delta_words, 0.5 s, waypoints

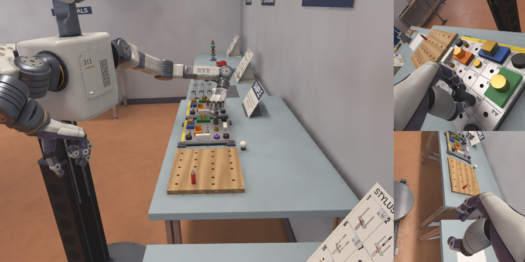R -319 334 623, 0 100 0, 55 0 84, 39, tips 15 20 124, 24 74 126, 6 74 125, -10 40 66, -22 39 59. L 68 530 1460, -2 100 -4, 46 4 89, 18, tips 15 -30 124, 24 -62 125, 6 -65 125, -10 -43 56, -22 -42 51. Base. Camera 589, -2 39 92, 100 5 0

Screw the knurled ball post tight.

R near 1 tipaway 0t500500500i499500500m500501500r500500500l500500500 L down 1 near 2 tipaway 1 cw 13 open 10t500506500i500494500m500495500r500501500l500500500 B500500500
